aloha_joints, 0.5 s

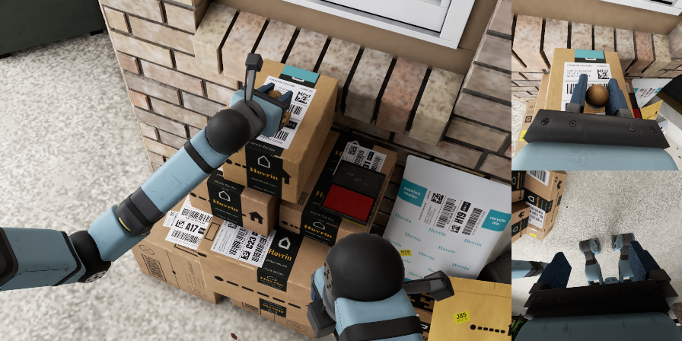R joints 98 14 -85 90 -82 97 -102, 562 19 1001, 0 0 -100, 0 -100 0, 94. L joints 23 17 5 107 161 72 29, 669 506 881, 74 56 -38, 60 -80 0, 30. Torso joints 145. Camera 395 -155 1674, 18 54 -82, 94 -35 -2
[0.403, 0.291, 0.084, 1.869, 2.815, 1.257, 0.503, 0.32, 1.714, 0.236, -1.478, 1.575, -1.429, 1.696, -1.787, 1.00, 0.145]

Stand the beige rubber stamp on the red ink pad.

[0.403, 0.290, 0.085, 1.866, 2.817, 1.256, 0.503, 0.27, 1.714, 0.236, -1.478, 1.575, -1.429, 1.696, -1.787, 1.00, 0.145]
